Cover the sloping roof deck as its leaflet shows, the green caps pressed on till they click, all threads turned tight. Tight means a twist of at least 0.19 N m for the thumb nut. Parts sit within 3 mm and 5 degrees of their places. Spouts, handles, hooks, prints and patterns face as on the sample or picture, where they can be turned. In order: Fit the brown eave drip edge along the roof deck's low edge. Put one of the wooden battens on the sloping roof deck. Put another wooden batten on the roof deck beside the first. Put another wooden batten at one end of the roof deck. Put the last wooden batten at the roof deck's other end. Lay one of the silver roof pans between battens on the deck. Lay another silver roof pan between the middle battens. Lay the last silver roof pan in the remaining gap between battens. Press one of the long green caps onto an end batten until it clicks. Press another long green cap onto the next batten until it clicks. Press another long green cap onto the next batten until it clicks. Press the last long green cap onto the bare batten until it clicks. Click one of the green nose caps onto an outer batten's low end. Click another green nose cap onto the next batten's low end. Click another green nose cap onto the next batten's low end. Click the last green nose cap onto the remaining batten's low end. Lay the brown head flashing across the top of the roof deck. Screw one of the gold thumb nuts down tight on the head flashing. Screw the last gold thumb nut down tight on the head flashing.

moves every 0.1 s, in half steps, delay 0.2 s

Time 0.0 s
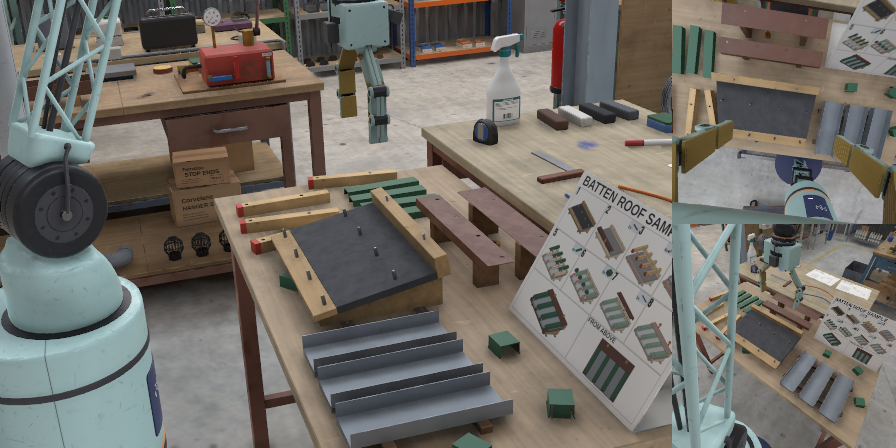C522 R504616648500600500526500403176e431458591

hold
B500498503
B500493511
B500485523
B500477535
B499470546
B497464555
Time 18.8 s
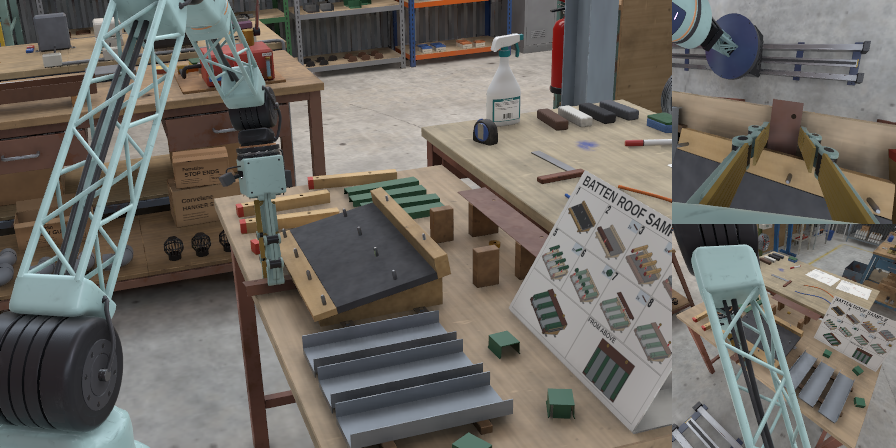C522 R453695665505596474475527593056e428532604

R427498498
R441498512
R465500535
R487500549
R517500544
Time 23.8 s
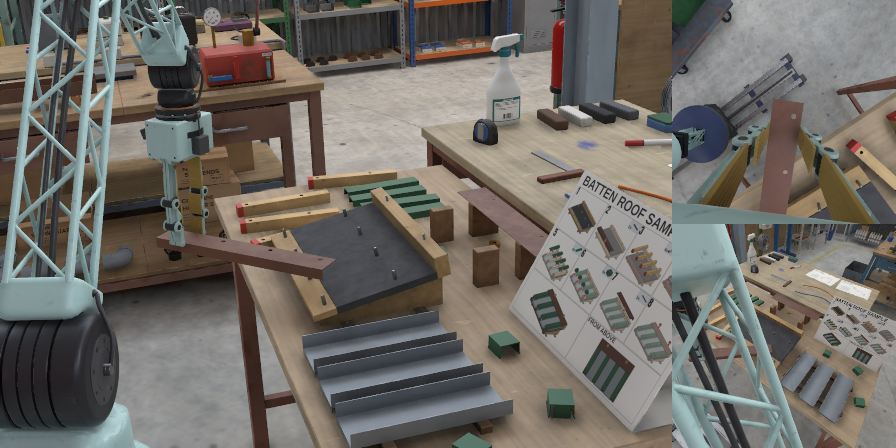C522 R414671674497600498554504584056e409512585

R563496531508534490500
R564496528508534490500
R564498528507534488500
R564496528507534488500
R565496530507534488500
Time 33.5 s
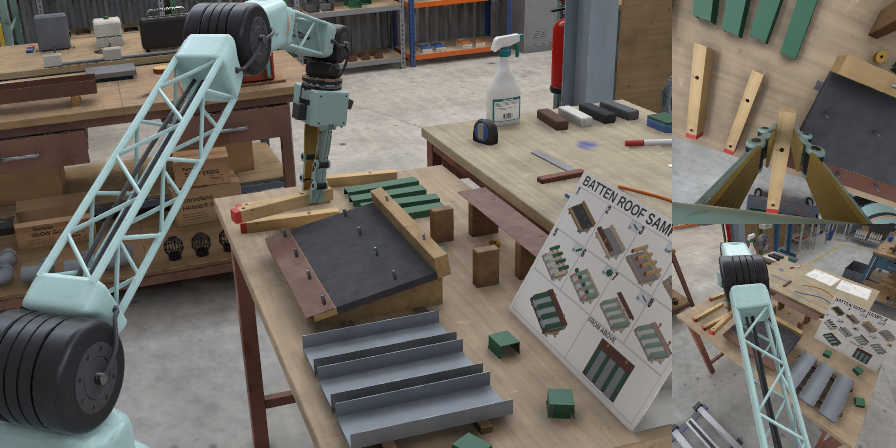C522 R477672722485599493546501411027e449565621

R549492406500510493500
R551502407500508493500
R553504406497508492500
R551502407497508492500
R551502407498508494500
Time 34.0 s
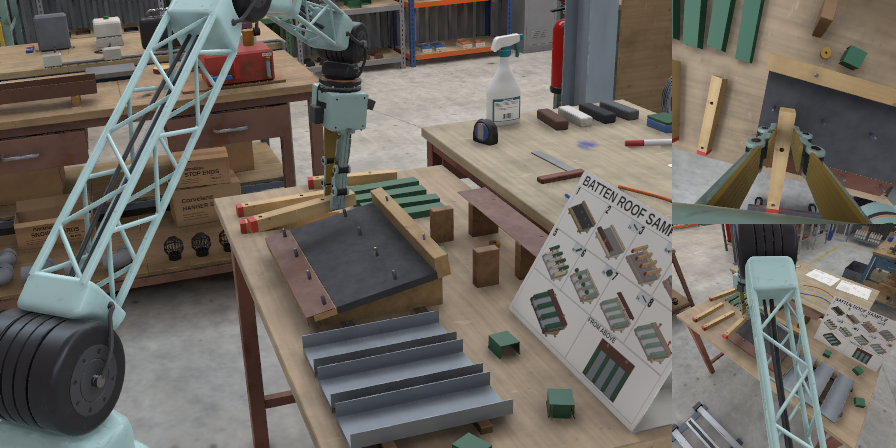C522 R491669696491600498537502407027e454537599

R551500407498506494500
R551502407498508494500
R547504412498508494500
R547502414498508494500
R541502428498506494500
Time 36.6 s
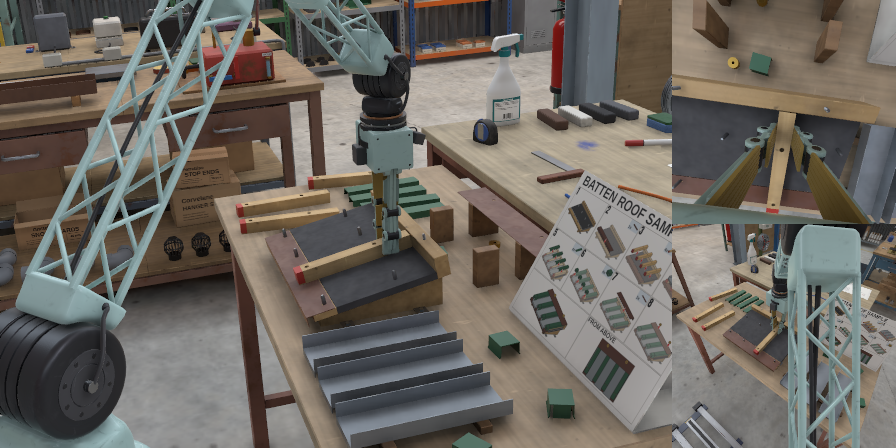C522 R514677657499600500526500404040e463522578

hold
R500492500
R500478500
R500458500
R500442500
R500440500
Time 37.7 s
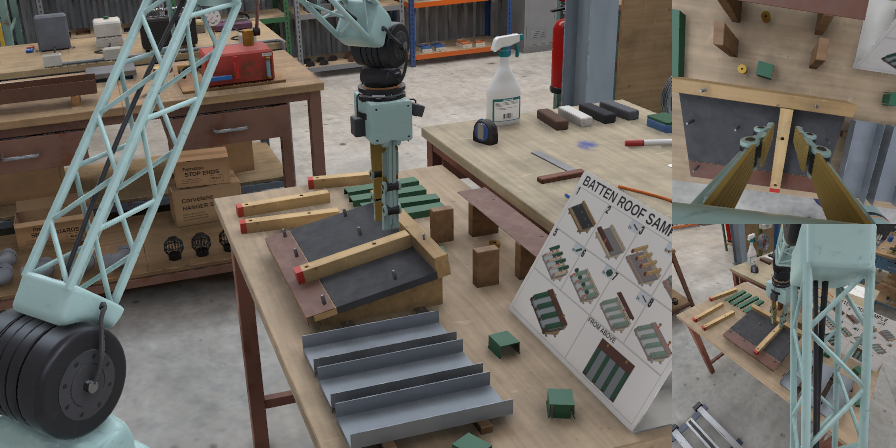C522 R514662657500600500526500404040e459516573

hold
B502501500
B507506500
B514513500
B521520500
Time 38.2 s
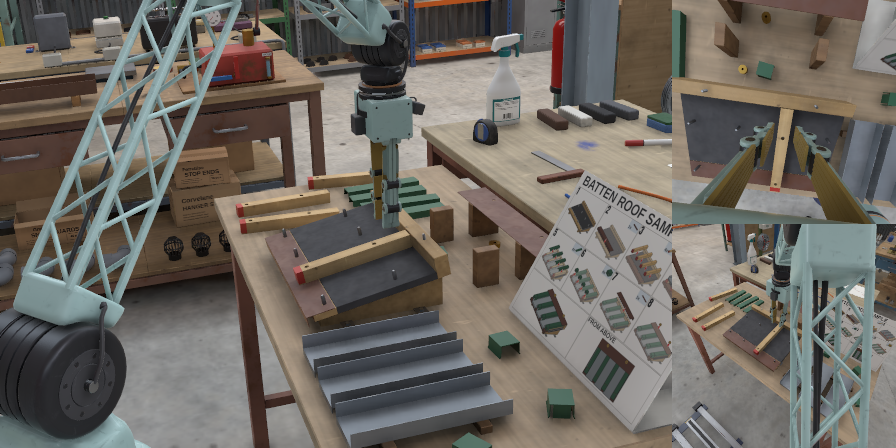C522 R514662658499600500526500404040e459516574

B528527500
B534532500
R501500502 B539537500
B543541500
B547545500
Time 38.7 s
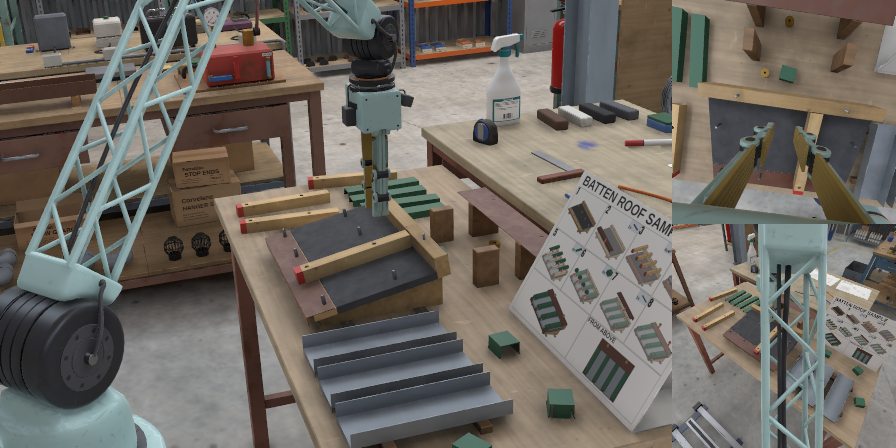C522 R509662679499600500526500404040e454516595

B549548500
B550549500
B551548500
B551548500
B549547500
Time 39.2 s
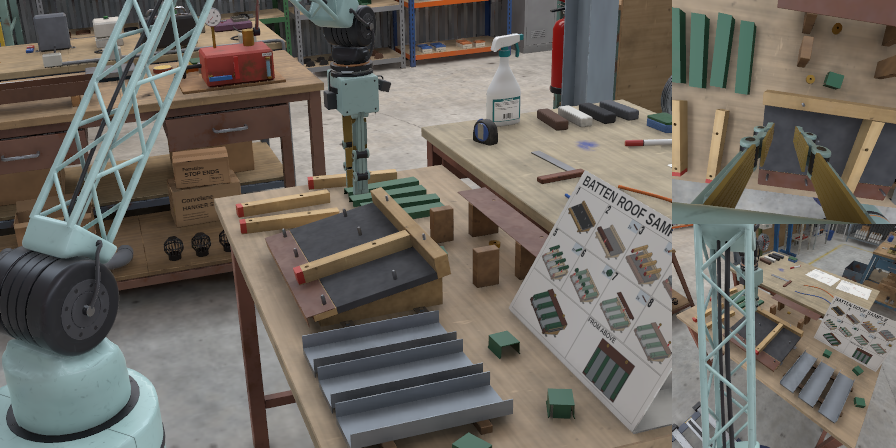C522 R500662714500600500526500404040e444516630

B546544500
B542541500
B537536500
B532531500
B526525500
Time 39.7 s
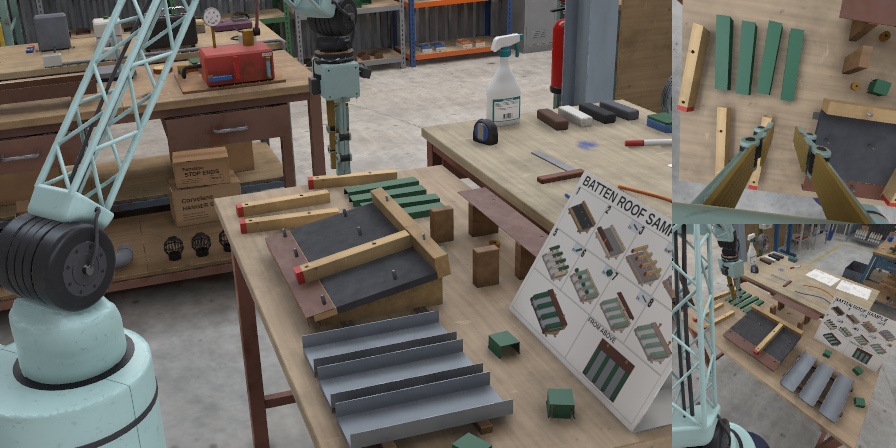C522 R491662743499600500526500404040e437516656

B520519500
B513512500
hold
hold
hold
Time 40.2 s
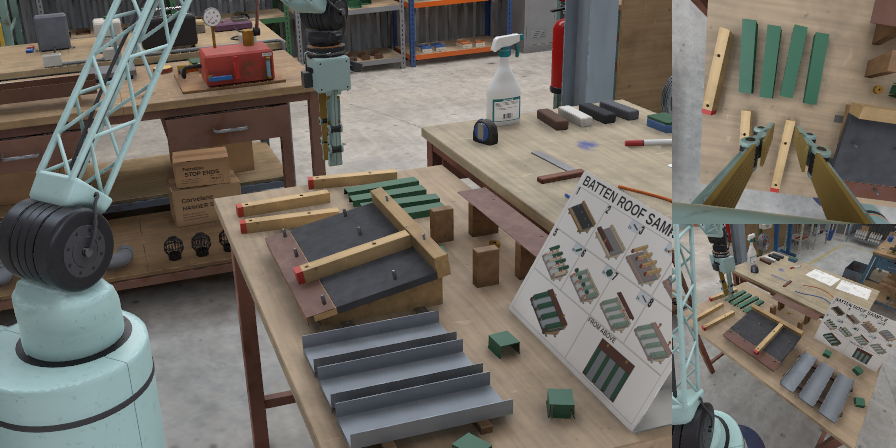C522 R488662758500600499526499404040e433516674

hold
hold
hold
R481514493499502503504
R461528485497504507500
R441546476498506511500
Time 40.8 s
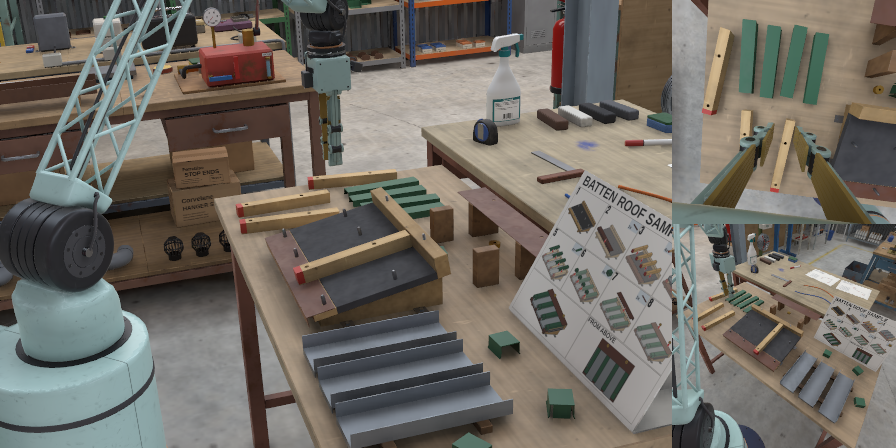C522 R488662757499600500526500404040e432516673

R429554472497506514500
R422558468497506517500
R424556471497506517500
R440552477497506514500
R459546484498504511500
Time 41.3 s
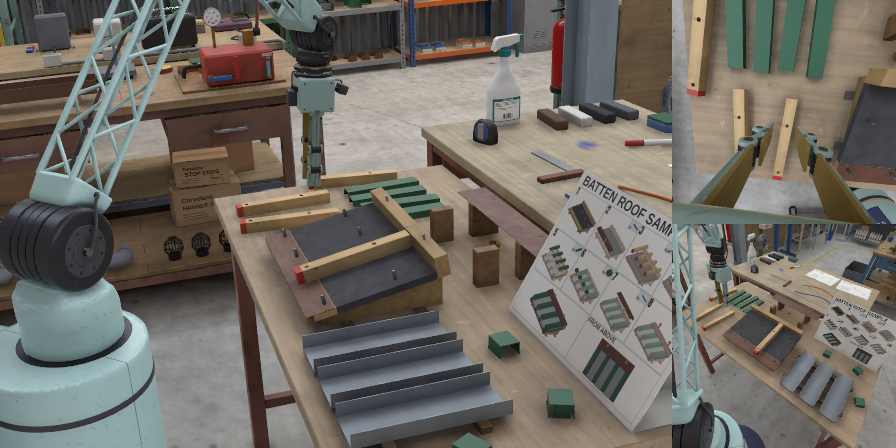C522 R472674751490600498521500402044e431517675

R477536491
R490526495
R496514498
R500506500
hold
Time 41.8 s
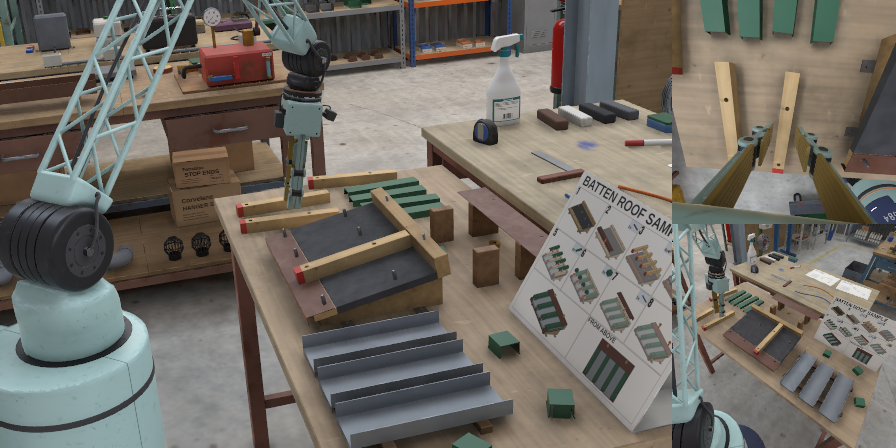C522 R462685747483599497519500402044e432520678

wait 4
R499500498
hold
hold
hold
R499518498
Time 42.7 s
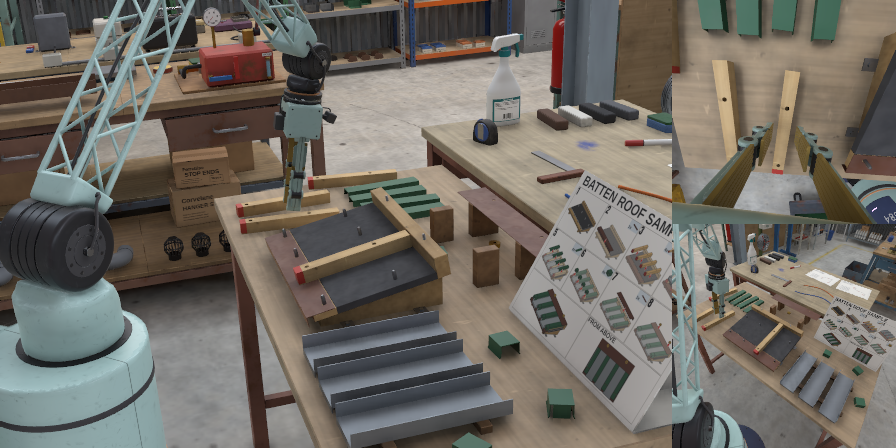C522 R462686747483598497519500402044e432520678

R496536498
R494544499
R493536500
R496530501
R496526501
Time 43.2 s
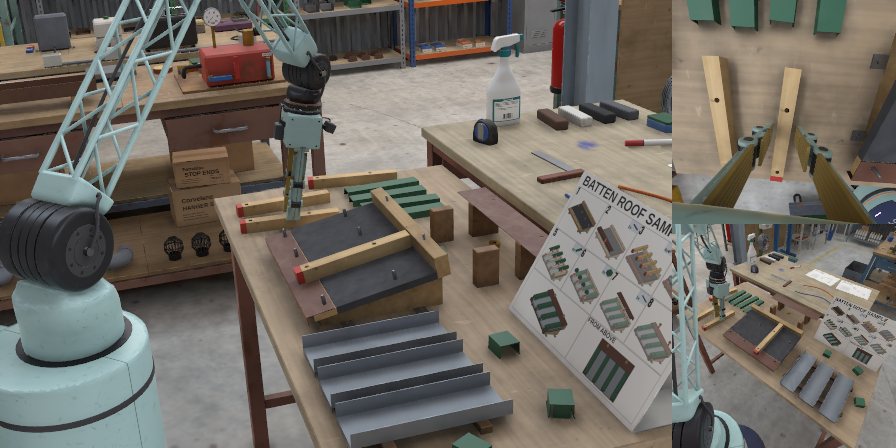C522 R461693747483598497519500402044e434523682

R497514499
hold
hold
R500498500500500500473
hold
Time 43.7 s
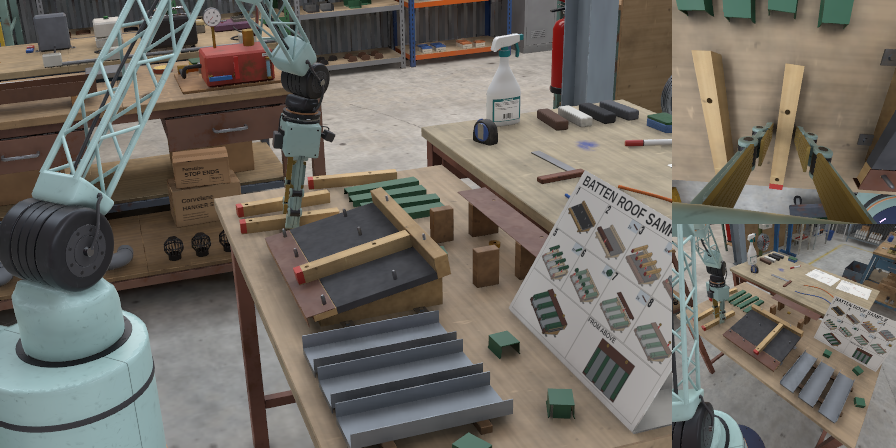C522 R460697747483598497519500402044e434525683

hold
hold
hold
hold
R500496500
R500478500
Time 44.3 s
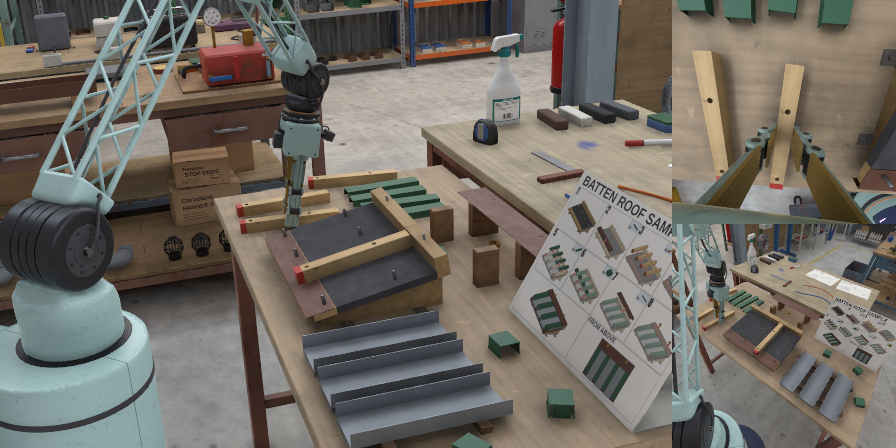C522 R460697747483598497519500402027e434525683

R502454499
R503426491
R507412478
R520416454499500498500
R531438430499498496500
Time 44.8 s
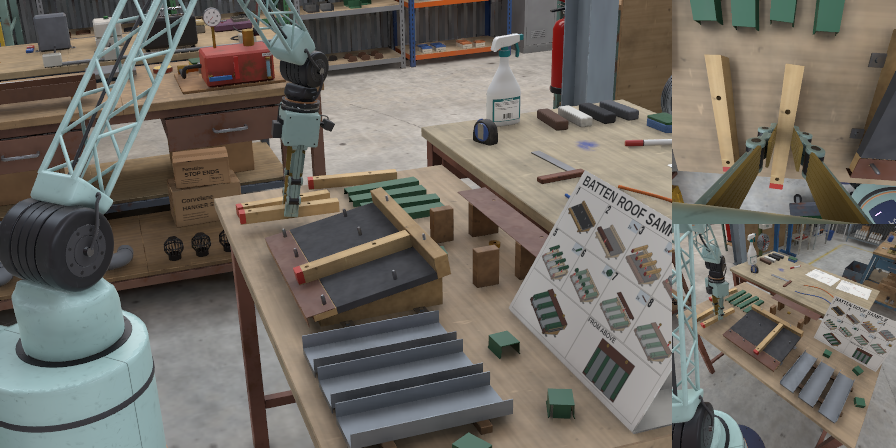C522 R461688746483599497519500402027e432520679

R536464412499496496500
R538478404498496494500
R540488400497496492500
R540490400499496491500
R540490400499496491500
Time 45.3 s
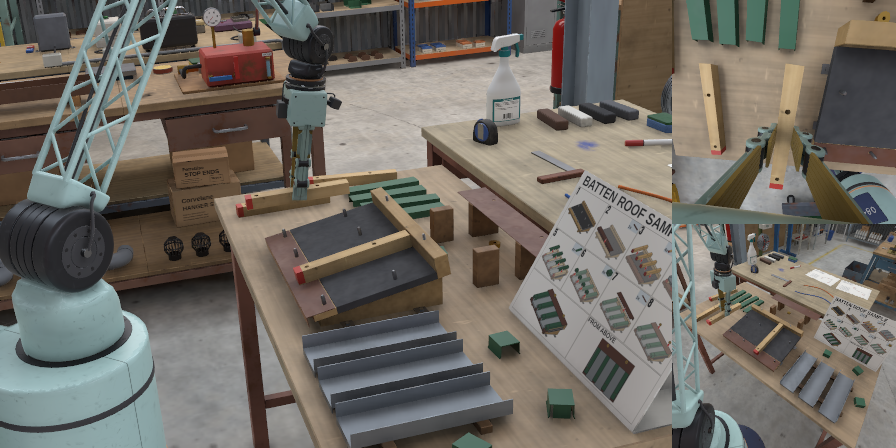C522 R468673728487599499520502402027e430507661

R539490398496496491500
R539490398496496491500
R538490401496498491500
R538490404497498492500
R535492410497498492500
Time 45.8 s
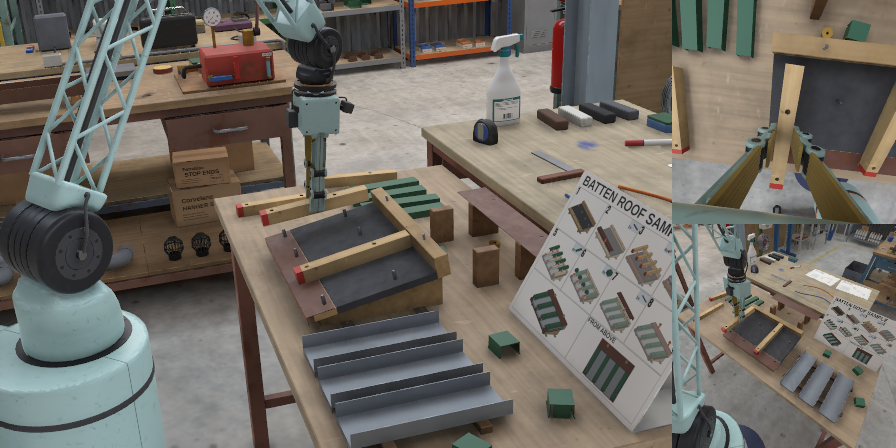C522 R480670699495600501524502403027e429497640

R531502427497496492500
R524512449
R516522473
R508522490
R504514499
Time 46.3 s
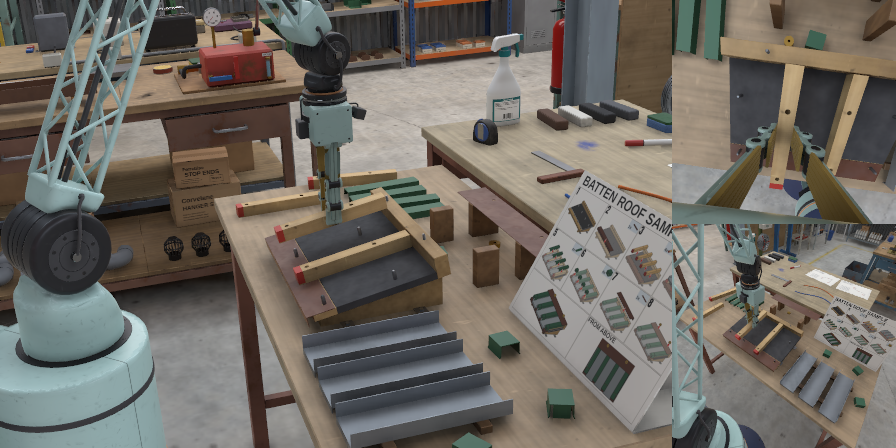C522 R487670681499600502526502403027e430494632

hold
hold
hold
R501508502502500499500
R502516503
R504520502502500499500
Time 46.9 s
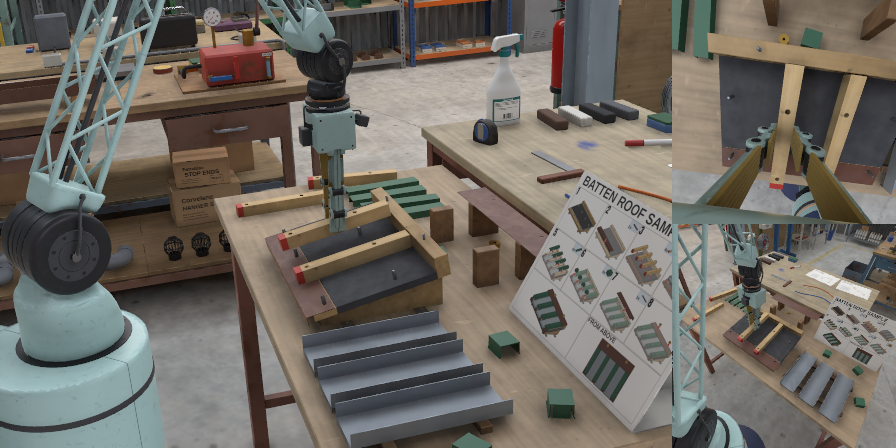C522 R488673679500600500526500403027e433496633

R504518502
R504522502
R504524502
R503518501
hold
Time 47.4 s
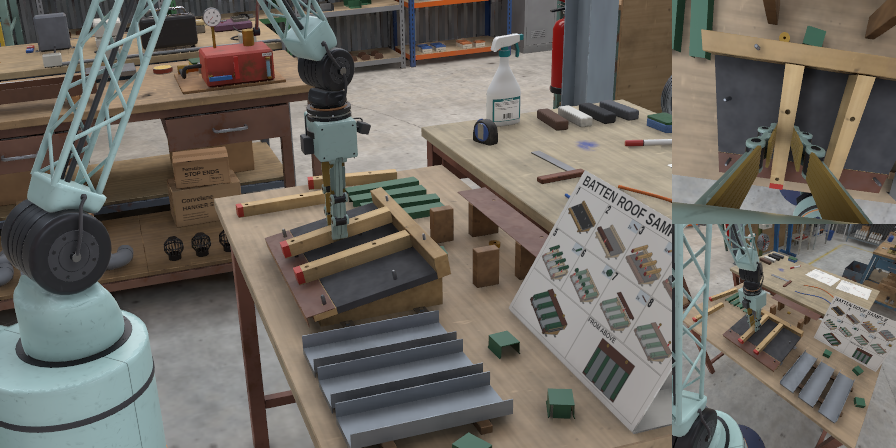C522 R489678680500600501526501403027e436498636

hold
R500502500501500497513
hold
R500502500500500500500
hold
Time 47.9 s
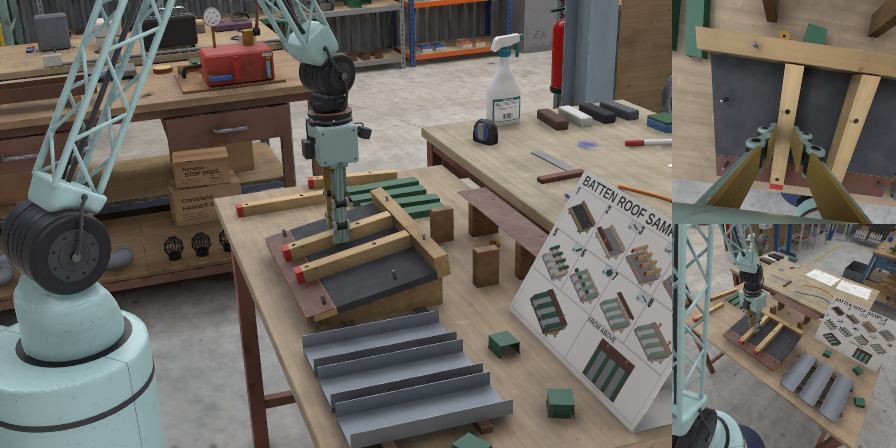C522 R489680680501600501526500403027e437498637

hold
R500500500
R500488500
R498464501
R494442513500500500504
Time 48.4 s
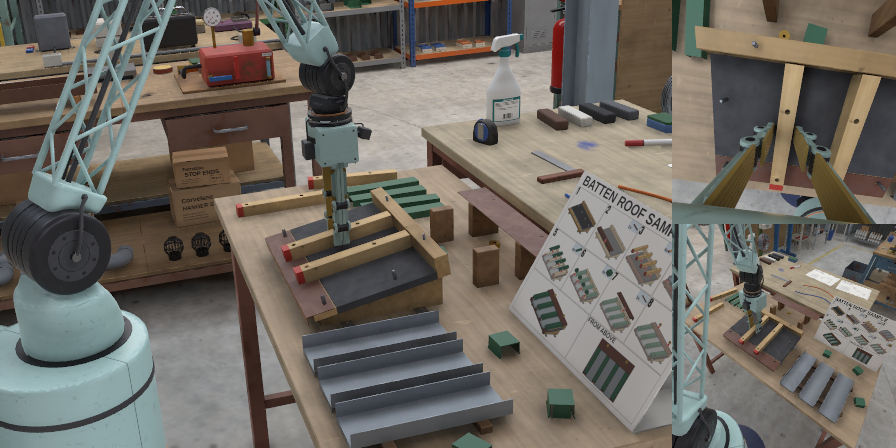C522 R489680680501600501526500403040e436498636

R489438534
R481454562499500503500
R474480588499498506500
R469502606497498507500
R467510610498498508500
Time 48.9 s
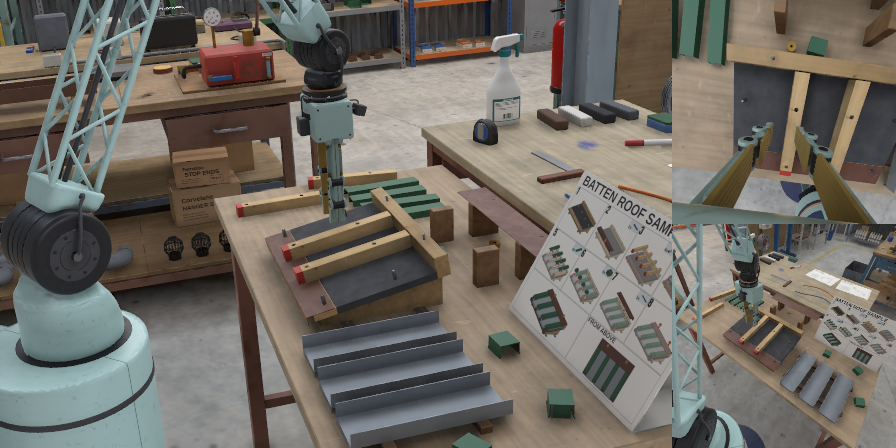C522 R486667689500600501526500403044e429495637

R467510610500500507500
R467512610502500506500
R464512609502498506500
R466510608503498508500
R466510608503500508500
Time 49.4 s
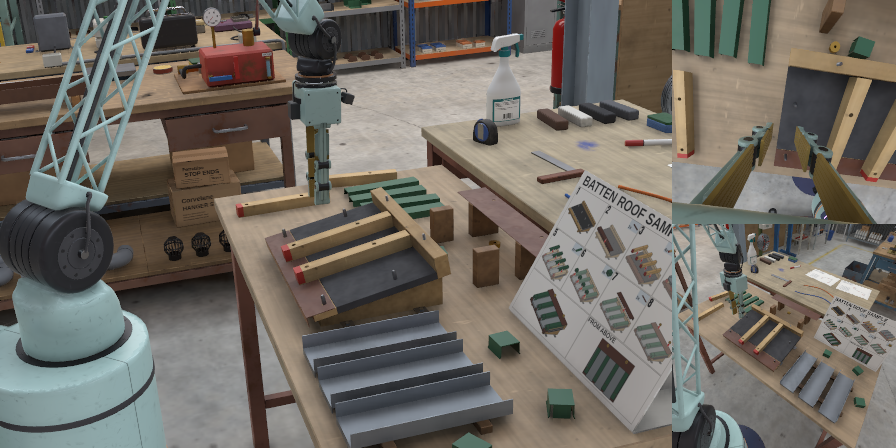C522 R478669718495600497527498404044e429504656

R467510610503500508500
R465512611503498508500
R465512611502498506500
R467512610503498505500
R467512610503500505500
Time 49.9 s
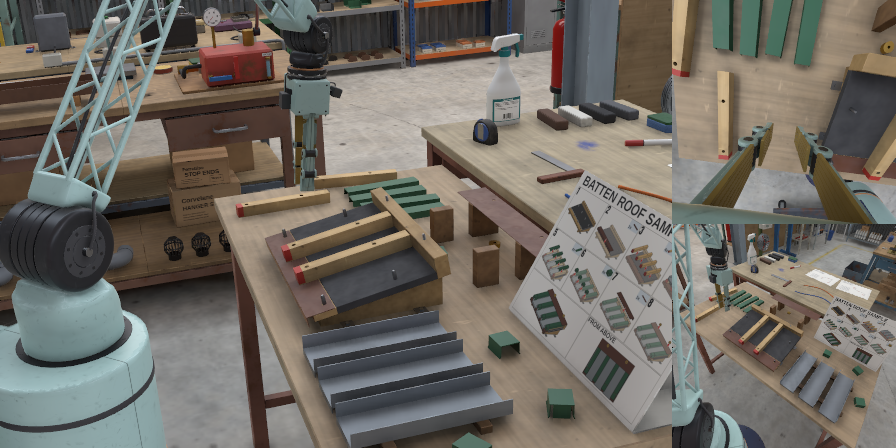C522 R469672746489599495528498404044e428515674

R466516606503500508500
R464522602503500508500
R471536581
R477550549504500502500
R484554523504500502500
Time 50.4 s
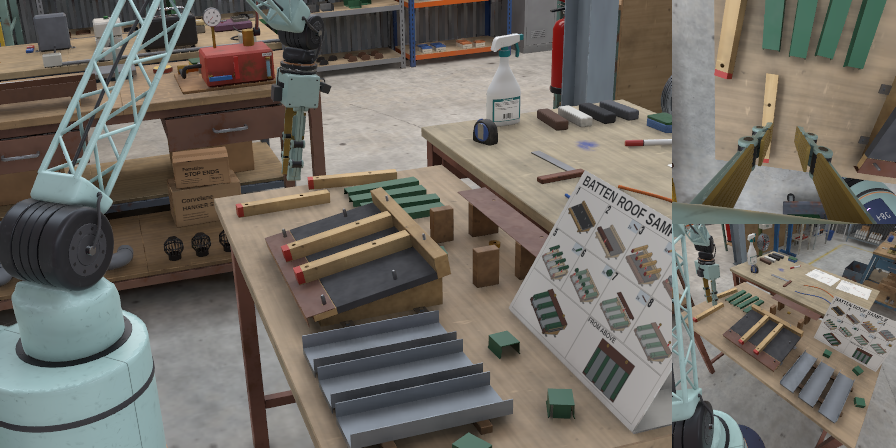C522 R460676774485599493529498404044e428530692

R492542505
R497522499
R500510500
hold
hold
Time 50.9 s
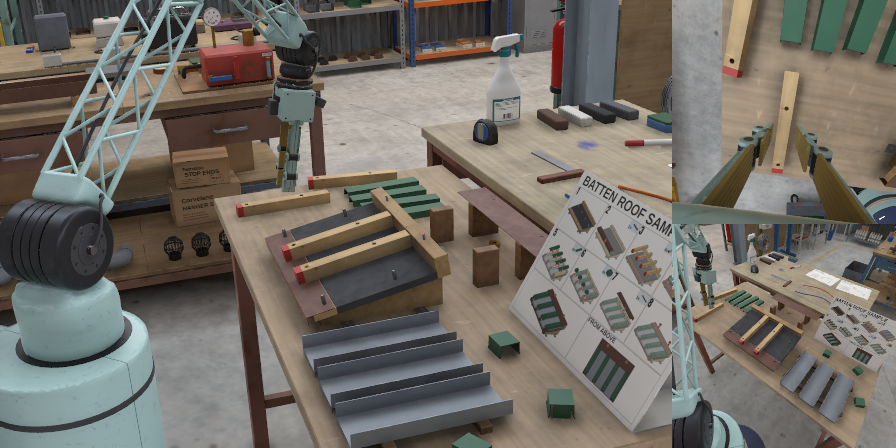C522 R457685778484598494529499404044e428534696

hold
R497518499
R493536497501500502500
R492546498
R494538499
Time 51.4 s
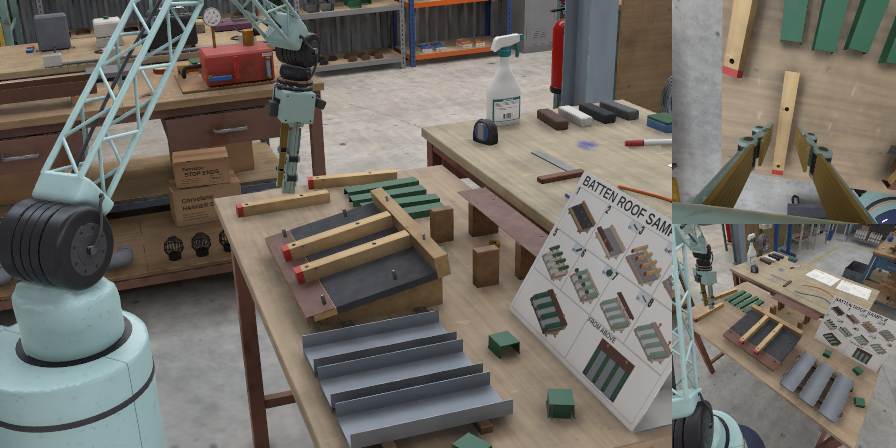C522 R456688778484598495529500404044e429536697

R496528501
R496524498
R496514498
hold
hold
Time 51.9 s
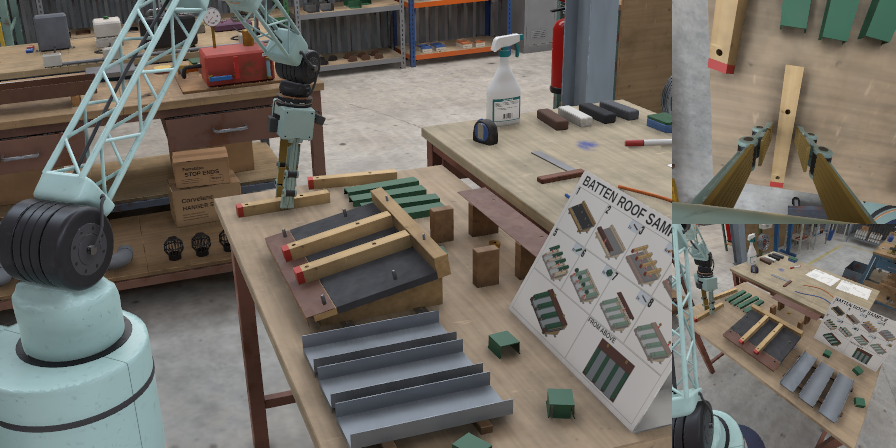C522 R455697777483598495529500404044e430539700

R500500500500500500473
R500500500
hold
hold
hold
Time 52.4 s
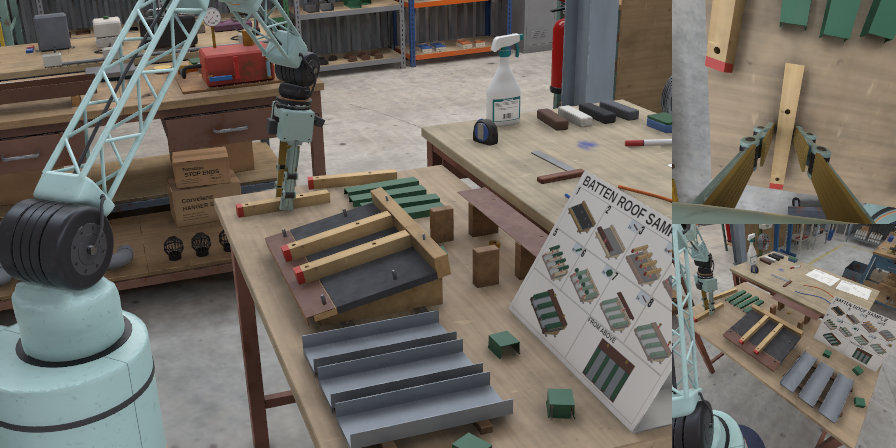C522 R455697777483598495529500404034e429539700

hold
R502496499
R502478496
R505456490
R513450465502500499500
R523460437502500496500
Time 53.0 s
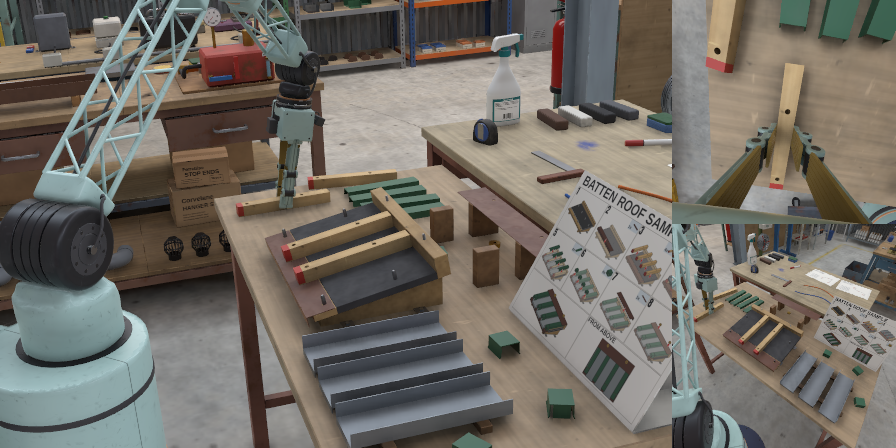C522 R455694777483598495529500404027e429536697

R532470414501502494500
R535472403500502493500
R537476399498502494500
R537476399497500492500
R539476398497500492500
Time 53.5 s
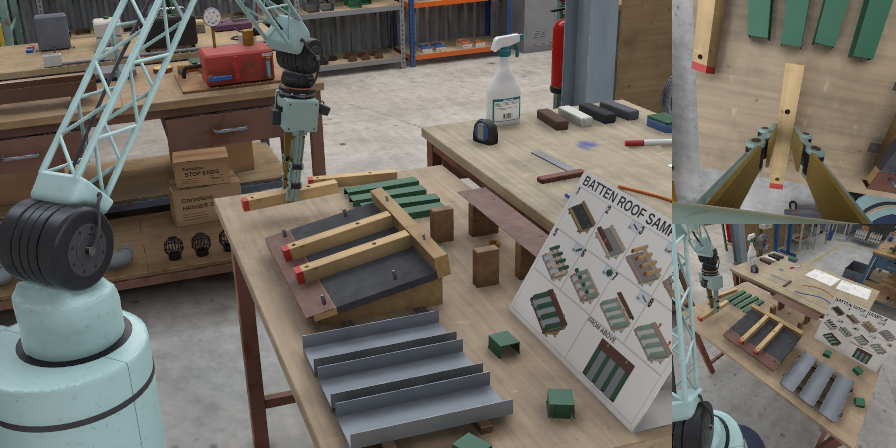C522 R462686760487599499528502404027e429523684

R536476398497502492500
R537476399497502492500
R536476402496500491500
R536474405496500491500
R534478409497502492500
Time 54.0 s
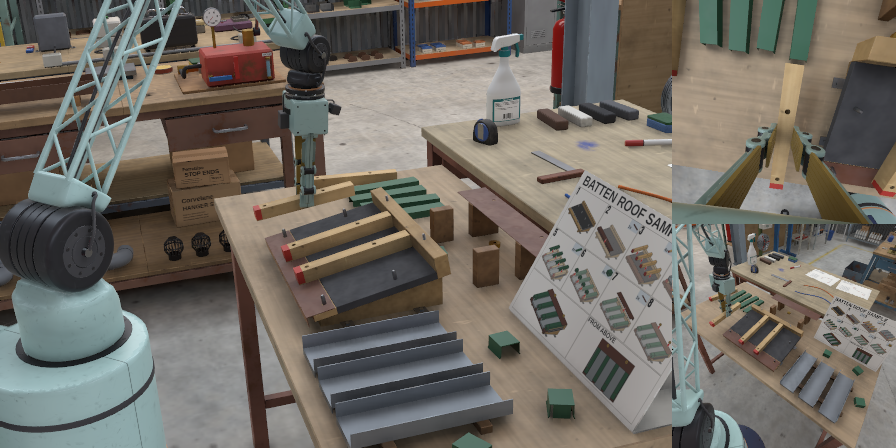C522 R471680733493600501527503404027e430510666

R530482421497502495500
R523484437497500495500
R517488456
R510492472
R507498488
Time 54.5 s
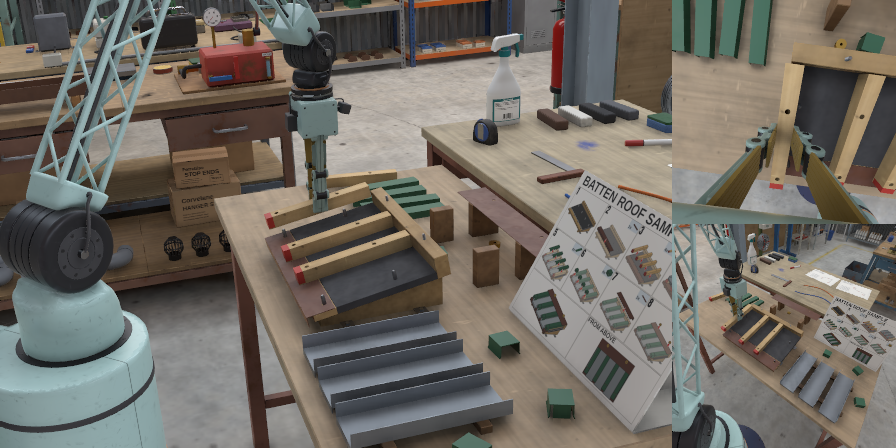C522 R479674711499600502526502403027e429501650

R502500496497500499500
hold
hold
R501508502
R504516502
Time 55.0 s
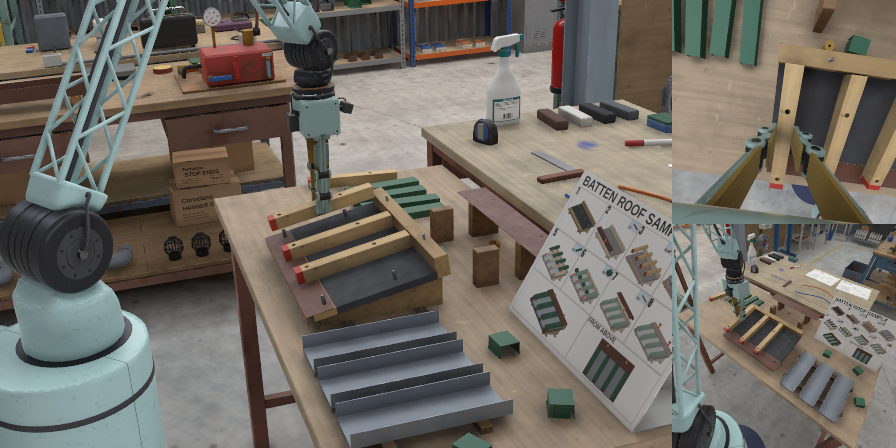C522 R481673707500600500526500403027e429500648

R506520501
R504518502
R504522502502502499500
R504524502
R503516501
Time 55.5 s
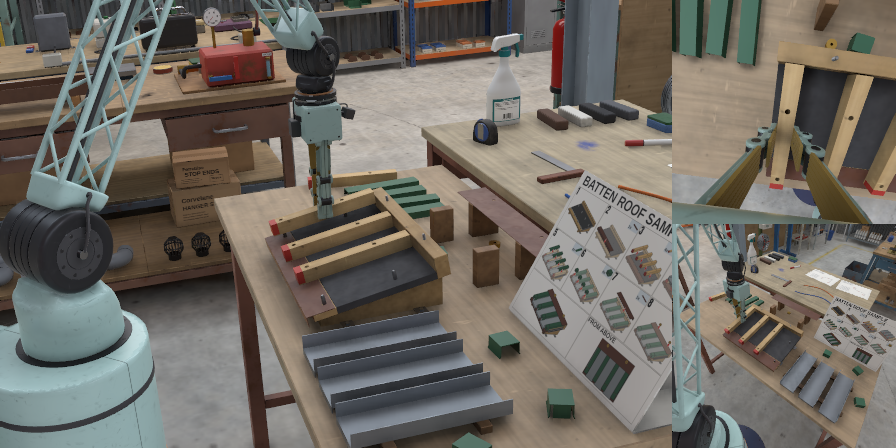C522 R481678708500600500526500403027e432503651

hold
hold
R500502500500500500513
hold
hold
hold
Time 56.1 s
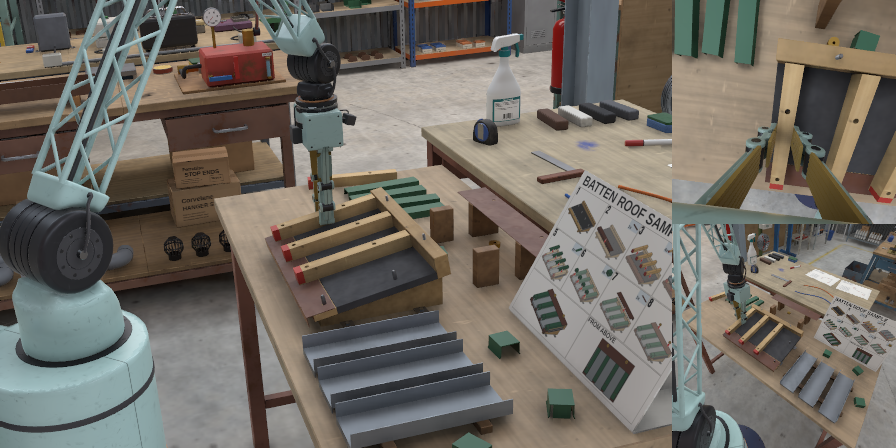C522 R482680708500600500525500403027e433503652

hold
R500500500
R500488500
R500466500
R502438506
R504418517
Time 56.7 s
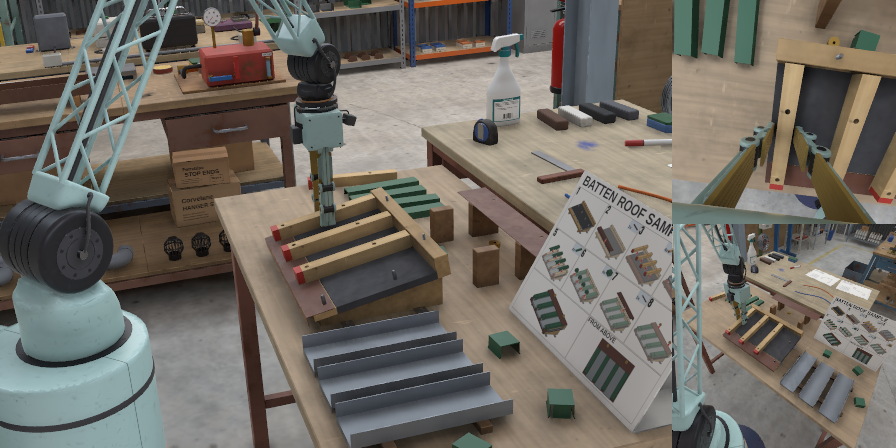C522 R482679708500600500525500403040e432502651

R506426539498500501504
R512452566498502504500
R517488589497504507500
R521510601499506506500
R520524604499504506500
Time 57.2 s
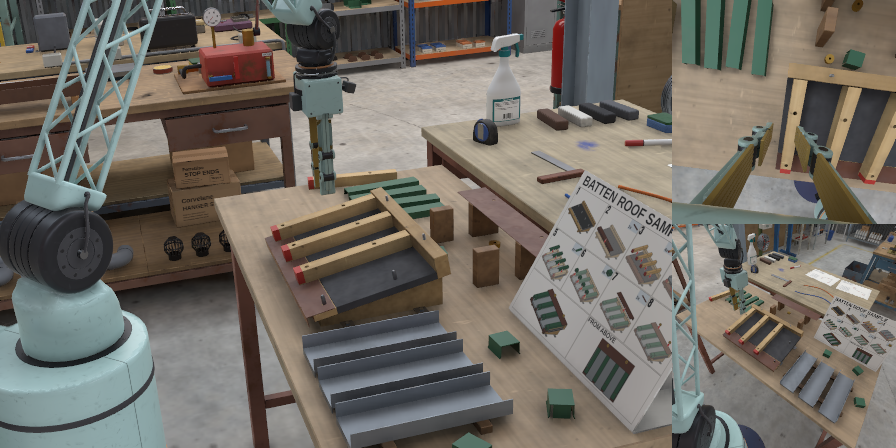C522 R484663718499600500524500403044e429501652

R521528606501504504500
R519530607502504503500
R518528605502504503500
R520530604502504503500
R520530604503504505500
